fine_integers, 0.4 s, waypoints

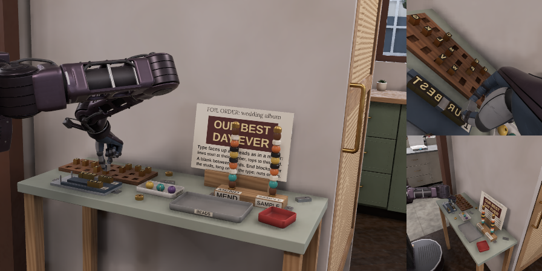R 454 -38 69, 0 0 -100, 99 15 0, 5, tips 12 27 104, 13 53 105, 5 37 54, -8 34 49, -18 34 44. Base. Camera -541 -975 462, 83 51 -21, 53 -85 5
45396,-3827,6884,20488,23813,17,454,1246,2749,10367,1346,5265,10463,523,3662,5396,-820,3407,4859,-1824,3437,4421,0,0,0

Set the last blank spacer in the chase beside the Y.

39758,-1217,5084,20496,23779,-3,0,1390,4322,9786,1574,3687,9891,521,3739,5270,-829,3484,4775,-1800,3444,4402,3,0,2
